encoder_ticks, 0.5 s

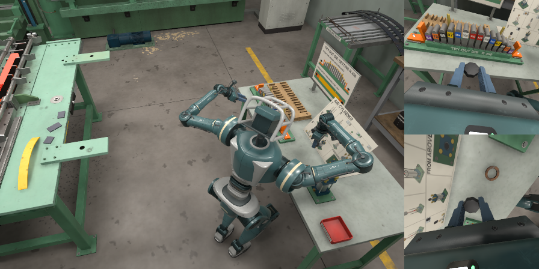R joints 119 39 -103 109 -68 89 -26, 411 -144 992, 2 -1 -100, -100 -5 -2, 32. L joints 124 114 -108 116 -63 56 -37, 397 422 1000, 71 -49 -50, -57 -82 0, 32. Torso joints 308. Base. Camera -794 -507 2229, 45 52 -73, 75 -66 -1
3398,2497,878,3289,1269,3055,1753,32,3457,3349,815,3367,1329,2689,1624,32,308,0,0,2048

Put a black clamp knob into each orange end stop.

3398,2497,878,3289,1269,3056,1752,0,3457,3349,815,3367,1330,2689,1624,0,308,10,73,1989
